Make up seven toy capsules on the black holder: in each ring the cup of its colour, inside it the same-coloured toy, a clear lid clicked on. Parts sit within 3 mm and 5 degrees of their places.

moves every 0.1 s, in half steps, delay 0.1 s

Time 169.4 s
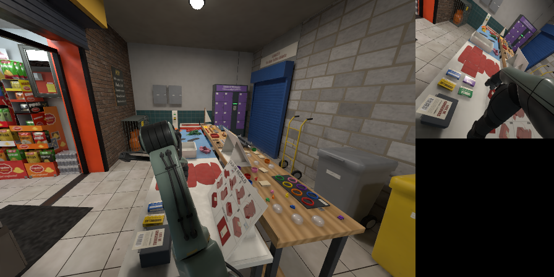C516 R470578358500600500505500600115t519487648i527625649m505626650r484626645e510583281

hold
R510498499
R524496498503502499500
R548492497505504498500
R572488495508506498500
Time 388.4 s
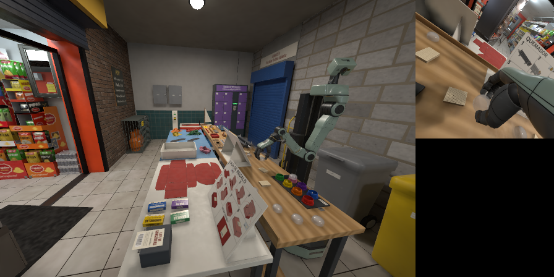C516 R620617514499600500400499492041t519526648i531586650m508586649r487551567e718613526

R532502406498476499500
R531500405498476499500
R531500405498476499500
R531500405498476499500
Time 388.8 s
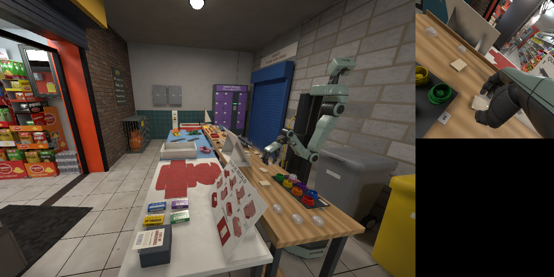C516 R627618493499600501403500474041t519526648i531586650m508586649r487551567e721613522

R530502407498478499500
R526510416498480499500
R522518432498482499500
R514524459
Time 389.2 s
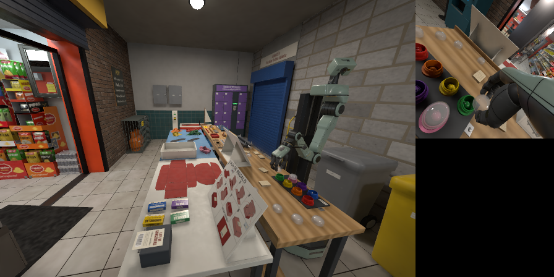C516 R633620474500600501409500459041t519526648i531586650m508586649r487551567e722613518

R507524483498496499500
R502516497
hold
hold
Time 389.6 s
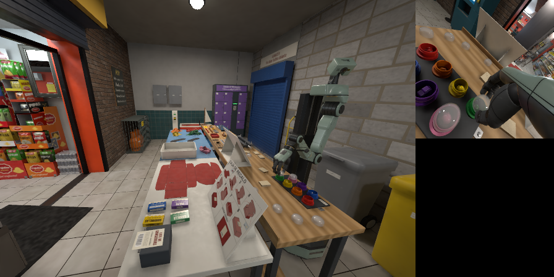C516 R634623472500600500409500458042t519525648i531586650m508587650r487551567e724614519

hold
R500506500
R500514500
R500516500
R500512500
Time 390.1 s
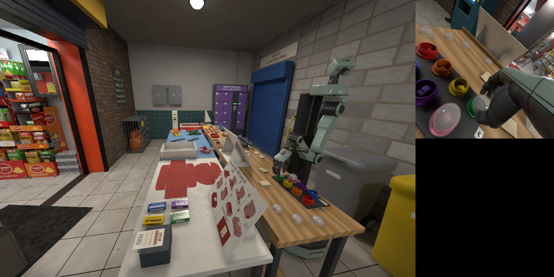C516 R634625472500600500409500458042t519525648i531586650m508587650r487551567e725614519

R500512500
R500512500500500500500
hold
Rt502515497r499501500
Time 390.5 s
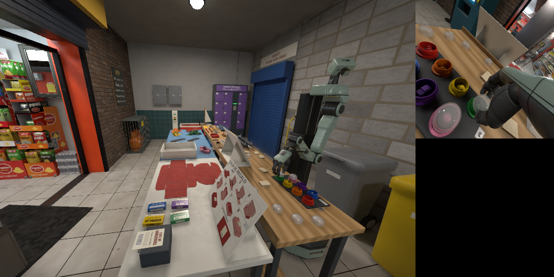C516 R634625472500600500409500458042t519525648i531586650m508587650r487551567e725614519

Rt503519497i498490498m500490498
Rt504531492i498484496m500485495r500500501
Rt505537489i498481495m500482494
Ri498480495m500481494
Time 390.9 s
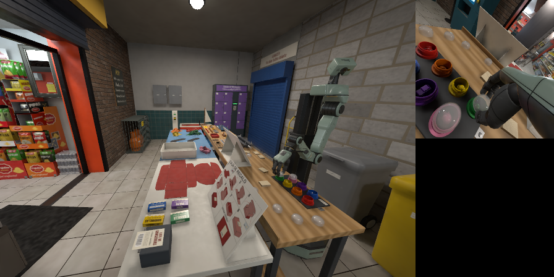C516 R634625472500600500409500458041t519526648i531586650m508587650r486551568e725614519

Rt504537489
R503520499r500501499
R503530499
R503536499
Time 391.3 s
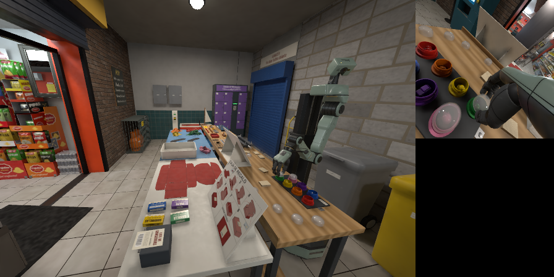C516 R634626472500600500409500458041t519526648i531586650m508586650r486552568e726614520

R500534500
R500534500
R500530500
R500516500
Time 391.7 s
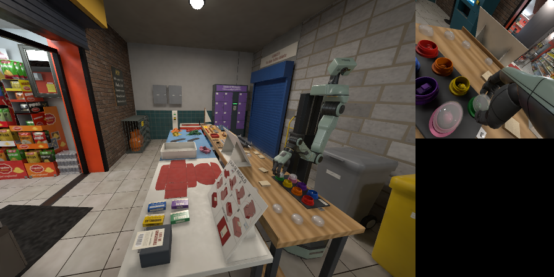C516 R634627472498600499409498458041t520525648i531585649m508585649r486552567e727614520

R500502500
R500488500
R500478500
R500480500
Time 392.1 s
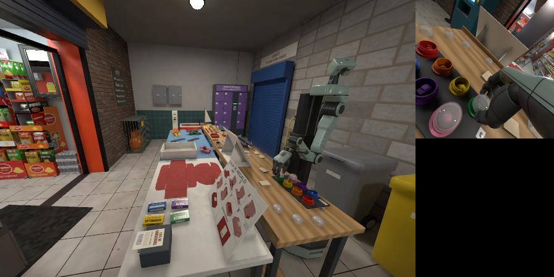C516 R634625472500600500409500458041t520525649i531585650m508586650r486552567e725614519

R502492501
hold
hold
R500508500
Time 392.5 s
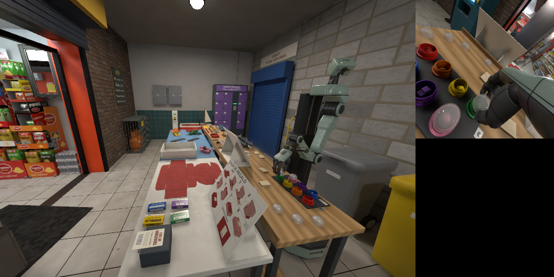C516 R634623472500600500409500458041t520525649i531585650m508586650r486552567e725614519

R500514500
R500516500
R500514500t502529492i498486496m499486495
Rt501510498i499495499m500495499
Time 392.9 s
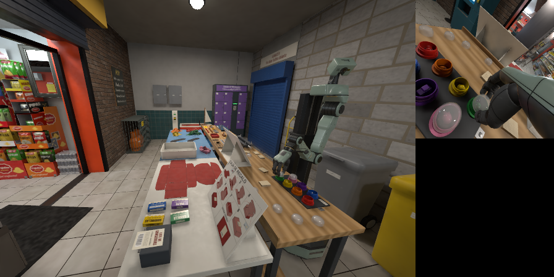C516 R634626472500600500409500458041t520525649i531585650m508586650r486552567e726614520

Rt500499500i500501500m500501500
hold
Ri500501500m500501500
Rt500501500i500501500m500501500
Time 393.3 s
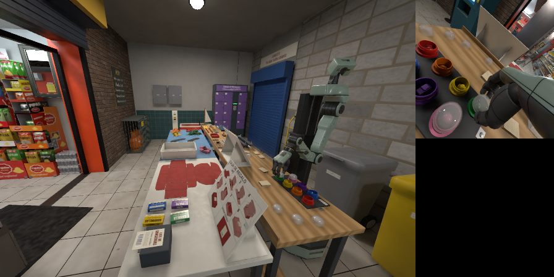C516 R634626472500600500409500458045t520522649i532587650m508587650r486552567e726614520

Rt500498500i500503500m500503500
Rt500496500i500505500m500506500r500498503
Rt500497500i499504500m500504500r500497507
Rt500499500i499502500m500501500r500497509
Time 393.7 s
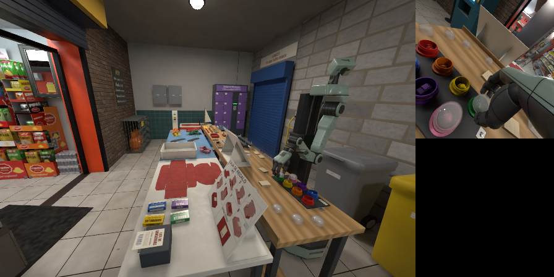C516 R634627472500600500409500458052t520520649i532591650m508591650r487551569e726614520

Rt500501500r500498508
Ri500499500r500499506
Rt500501500
Rt500501500
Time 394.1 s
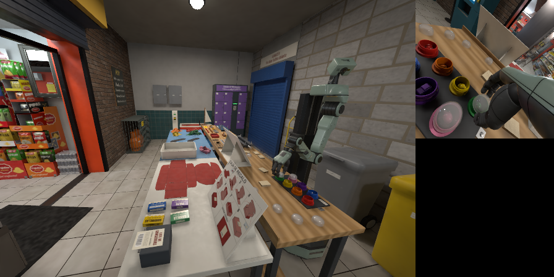C516 R634627472500600500409500458052t520520649i531591650m508591650r487548578e726614520

hold
R500498500t500499500i500502500m500502500
R500484504t500497500i500504500m500504500
R498472512500504500500
R491472541500514500500m500502500
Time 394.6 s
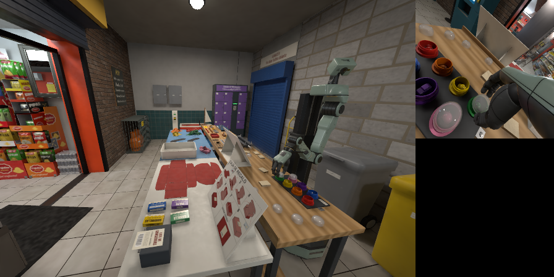C516 R634624473500600500409500458055t520519649i531593650m508594650r487548579e725614519

R485480572500524500500
R483490591500532500500
R481496599500534500500
R479500603503534499500
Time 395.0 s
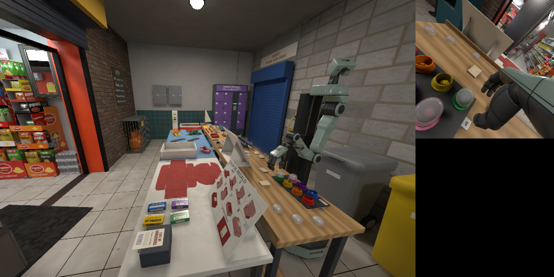C516 R630621489500600499403500477058t520518649i531595650m508595650r487548579e725614522

R479500603503536499500
R479500603502536501500
R479500603502536501500
R479500603503536499500
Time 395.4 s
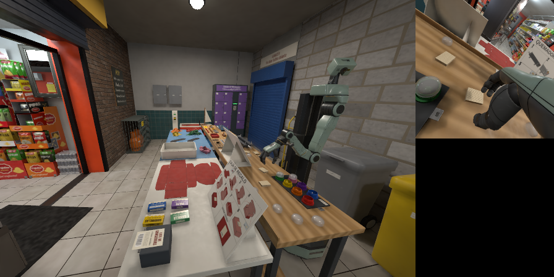C516 R625621512500600499400500503058t520518649i531595650m508595650r487548579e724614526

R479500603503536499500
R479502603502534501500
R477500602502536501500
R479500603503536499500
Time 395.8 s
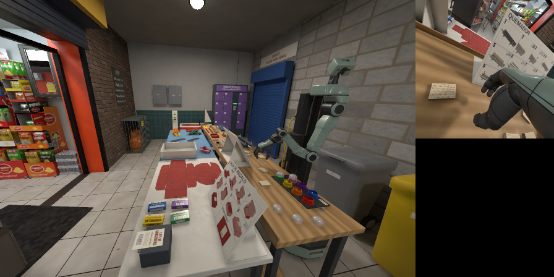C516 R620621534500600499405500530058t520518649i531595650m508595650r487548579e719613529

R479500603503534499500
R477500602502536501500
R477500602502536501500
R481500595502532501500
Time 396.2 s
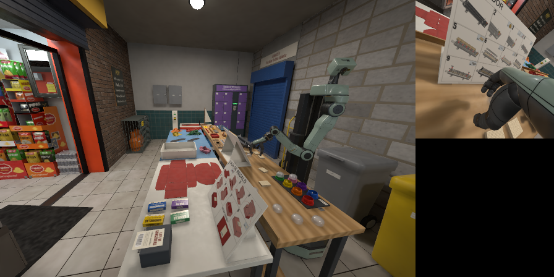C516 R615621557500600499416501555058t520518649i531595650m508595650r487548579e712611534

R483498584502528501500
R486498561503522499500
R492500539504514500500
R495500518503506502500
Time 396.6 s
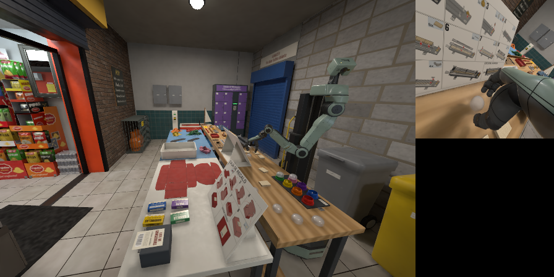C516 R611621573500600499428501569058t520518649i531595650m508595650r487548579e707608538

R498500503502502501500
R500500500
hold
R500502500
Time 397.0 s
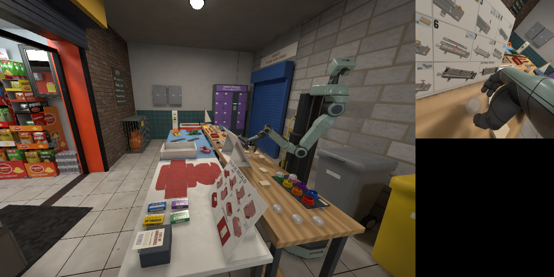C516 R611621574500600500429500571058t520518649i531595650m508595650r487548579e707608538

R497514501
R492530502
R489544503
R489550503
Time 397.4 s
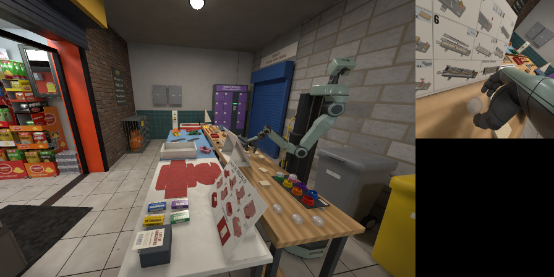C516 R610625575500600500429500571058t520518649i531595650m508595650r487548579e708609538

R495542502
R500530500
R500516500
R500506500
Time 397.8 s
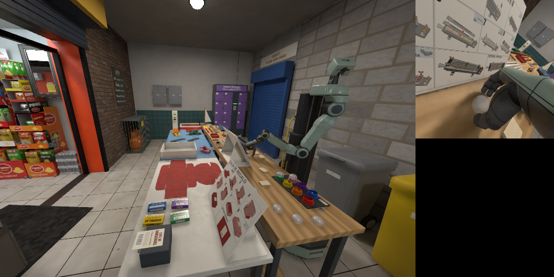C516 R608634575500600500429500571058t520518649i531595650m508595650r487548579e710610537

hold
Rt500503500i500498500m500498500
Rt500506500i500495500m500495500
hold
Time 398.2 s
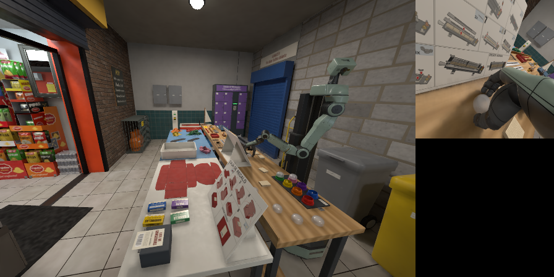C516 R608634575500600500429500571053t520520649i531593650m508593650r487548579e710610537

Rt500505500i500495500m500495500
Rt500504500i500495500m500495500
Rt500504500i500495500m500495500
Rt500499500i500495500m500501500
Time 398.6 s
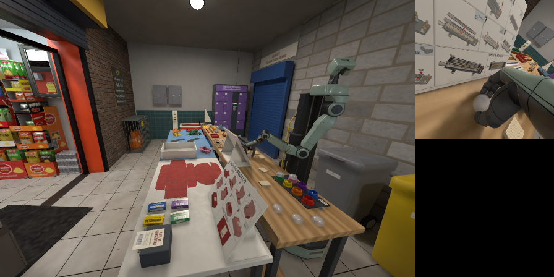C516 R608634575500600500429500571045t520524649i531587650m508588650r487548579e710610537

Rt500505499i500499500m500498499
Rt501512498i499497499m500496498r500500497
Rt501518497i499495499m500492498r500500496
Rt501515497m500493498
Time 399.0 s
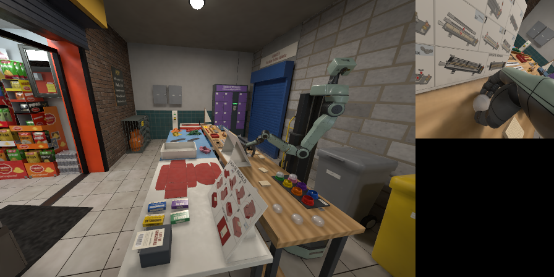C516 R608634575500600500429500571042t520526649i531587650m508588649r487548577e710610537

Rt501515497i499492498m500492498r500500496
hold
Rm500491498r500500497
Rm500492498r500501497
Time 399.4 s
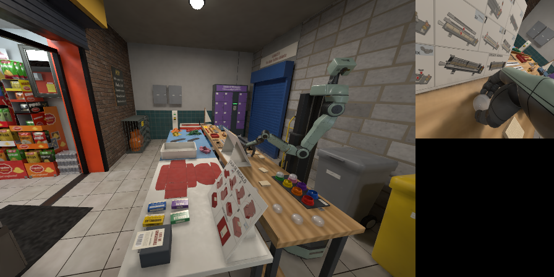C516 R608634575500600500429500571041t520527649i531586649m508587649r487548573e710610537

R500496500
R500482500i499493499r500501497
R500462500
R502436497r500501498
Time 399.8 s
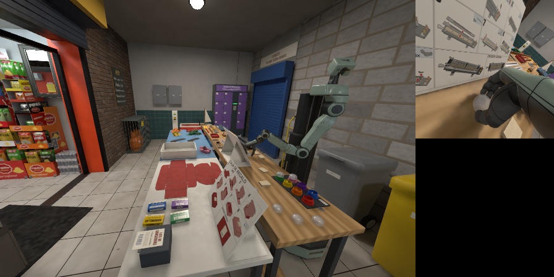C516 R608630575500600500429500571041t520526649i530586649m508587649r487549569e709609538

R504418489500496500500
R513424461500486500500
R525444431499476497500r500502499
R535470409499470497500
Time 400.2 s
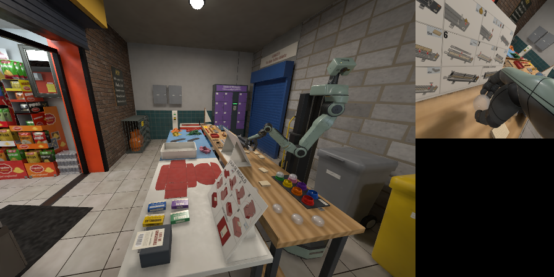C516 R611614567499600500423499563041t520526649i530586650m508587649r487551568e706608537

R536492399498468499500
R537500397498466499500
R537502397499466497500
R537502397499466497500
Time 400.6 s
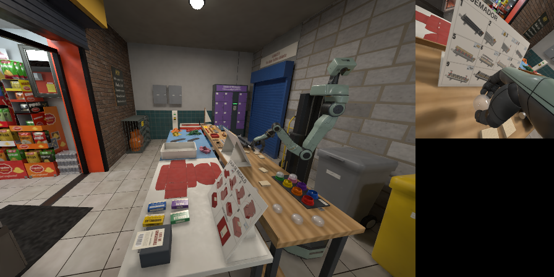C516 R620613545500600501409499543041t520526649i530586650m508587649r487552568e715612531

R537502397498466499500
R537500397498466499500
R538500395498466499500
R537502397498466499500
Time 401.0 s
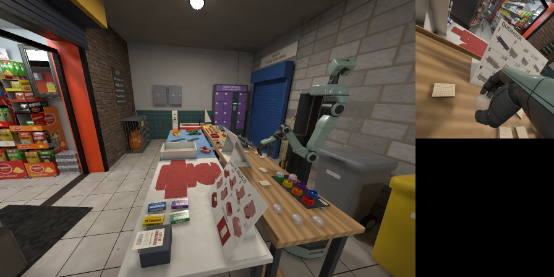C516 R628613522499600501402499518041t520526649i530586650m508587649r487552568e722614526

R537502397498466499500
R537502397497464498500
R537500397497464498500
R537502397498466499500
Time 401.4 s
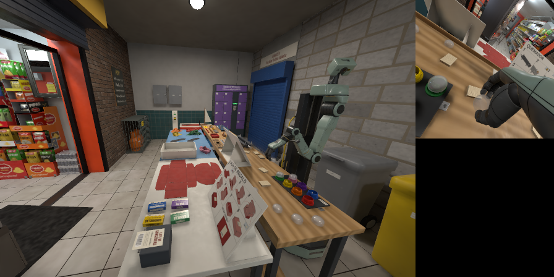C516 R637613500500600501400500492041t520526649i530586650m508587649r487552568e727615523

R538502395498466499500
R537500397498466499500
R537500397498466499500
R535500396498466499500
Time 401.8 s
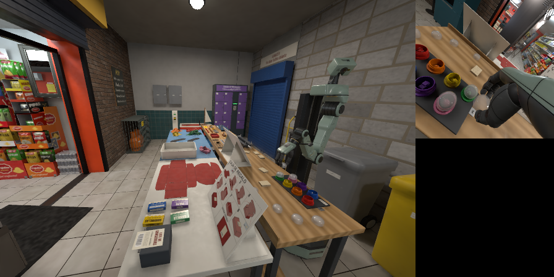C516 R645613478499600501405500467041t520526649i530586650m508587649r487552568e729615520

R535500396498466499500
R537502397498466499500
R536506399497466498500
R530524414497470498500
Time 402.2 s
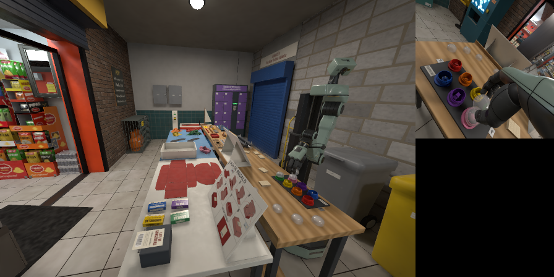C516 R654614455500600501417500444041t520526649i530586650m508587649r487552568e727614514

R523542435498478499500
R514544462497488501500
R508536486
R504522497498498499500
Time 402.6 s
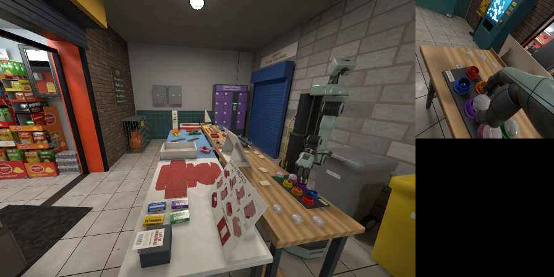C516 R657622446500600500423500436041t520526649i530586650m508587649r487552568e730614515

hold
hold
R498508499
R499514497
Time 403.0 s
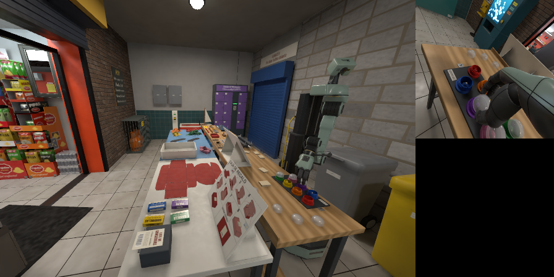C516 R657623446500600500424500436042t520525649i530586650m508587649r487552568e731615516

R501516498
R500514500
R500508500
hold
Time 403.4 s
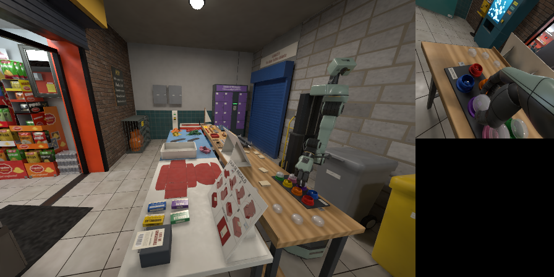C516 R657626446500600500424500436042t520525649i531586650m508587649r487552568e732615516

hold
Rt501526494i499488498m499488497r500499501
Rt502537489i499483496m499483495
Rt503538488i499482496m499482494
R500506500t503538487i498482495m500481494r500500499
R500514500t504538488r500501499
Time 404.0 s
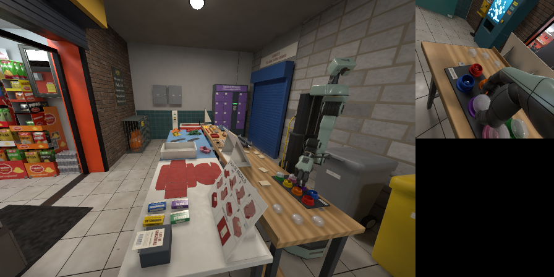C516 R657626446500600500424500436041t519526648i532586650m507587649r487551568e732615517

R500522500
R500530500
R500536500
R500534500
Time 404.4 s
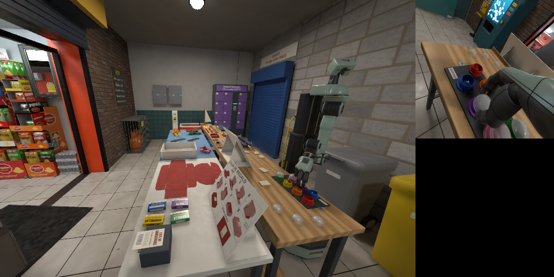C516 R658627446499600499424499436041t519526649i531585649m508586649r487552567e733615517

R499532502
R499518502
R500502500
R500490500
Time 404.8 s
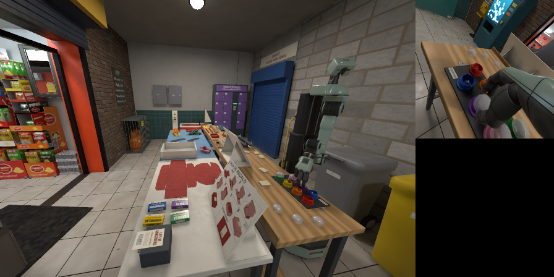C516 R657627446500600499424499436041t519526649i531585649m508586649r487552567e732615517

R500482500
R500482500
hold
hold
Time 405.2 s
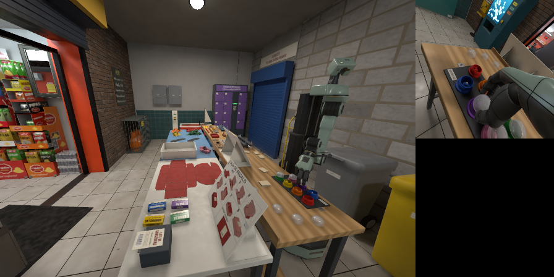C516 R657624446500600500423500436041t519526649i531585649m508587649r487552567e731615516

R500500500
hold
R499506502
R500512500
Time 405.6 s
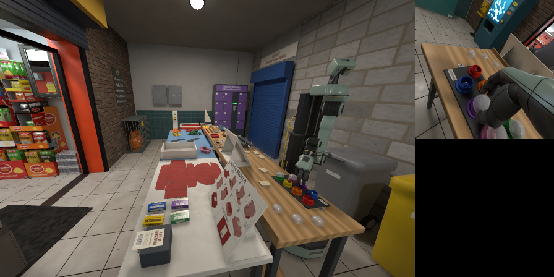C516 R657624446500600500424500436041t519526649i531585649m508587649r487552567e731615516

R500514500
R500514500t503530492i498486497m500486496
Rt501510498i499495499m500495499
Rt500499500i500501500m500501500
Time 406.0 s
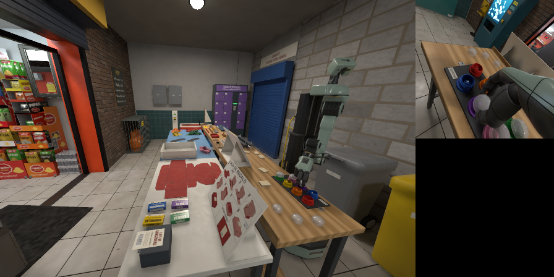C516 R657626446500600500424500436041t519525649i532585649m508587649r487552567e732615517

hold
Ri500501500m500501500
Rt500501500i500501500m500501500
Rt500498500i500503500m500503500
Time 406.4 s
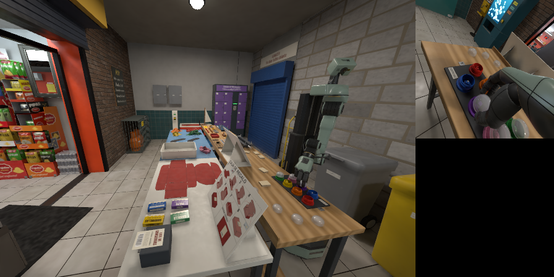C516 R657627446500600500424500436046t519523649i532587649m508589650r487552567e732615517

R500502500t500496500i500505500m500505500
Ri500504500m500504500
Ri500501500m500501500r500498503
Rt501500500i499499500m500498500r500497507
Rm500498500r500497508
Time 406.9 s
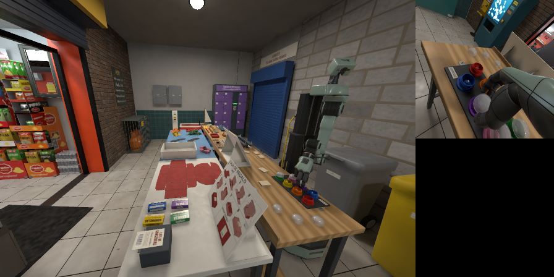C516 R657627446500600500424500436053t519519649i532591649m508593650r487551569e732615517

Rt500501500r500498507
Rt500501500r500500505
Rt500501500i500501500r500500504
R500496500t500499500i500503501m500503500
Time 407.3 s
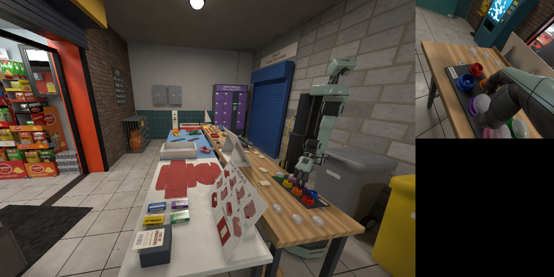C516 R657627446500600500424500436051t519520649i531590649m508591650r487548578e732615517

R499484497t500497500i500504501m500504500
R500472488
R496472461500496500500t500498500
R494480433500492500500
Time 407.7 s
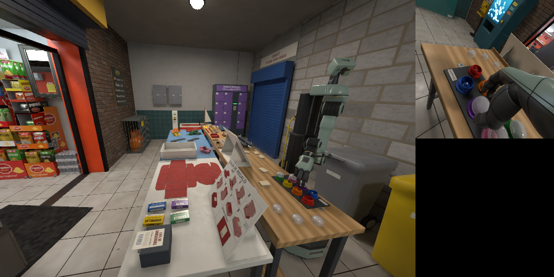C516 R657623444500600500424500435057t519518649i531594650m508595650r487548580e729614513

R492490413500490500500
R489496402500488500500
R482498401500488500500
R477498402497488501500
